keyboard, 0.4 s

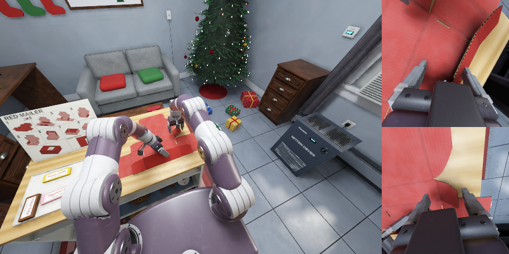R -106 697 576, -8 100 1, 92 7 39, 81. L -177 719 417, 38 92 5, 61 -21 -77, 90. Base. Head -21 49. Camera 1543, 0 76 65, 100 0 0

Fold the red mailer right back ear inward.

R> a45 r13 s16 j3 L> x1
